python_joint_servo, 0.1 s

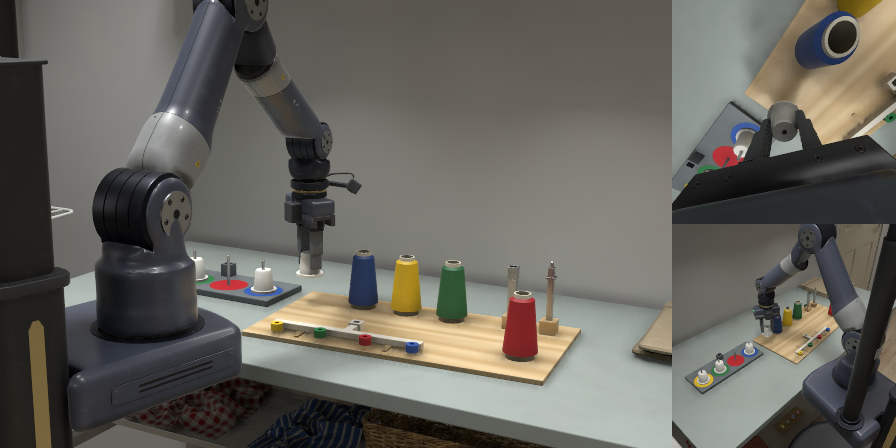R joints -13 42 89 0 49 31, 506 99 91, 0 -1 -100, -32 -95 1, 35. Torso joints 462. Camera -758 -1106 544, 73 65 -21, 67 -74 0
arm.servo_j([-0.221, 0.736, 1.546, -0.006, 0.860, 0.548])
arm.gripper.move(0.035)
torso.move(0.462)

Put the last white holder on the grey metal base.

arm.servo_j([-0.314, 0.703, 1.516, -0.001, 0.927, 0.513])
arm.gripper.move(0.029)
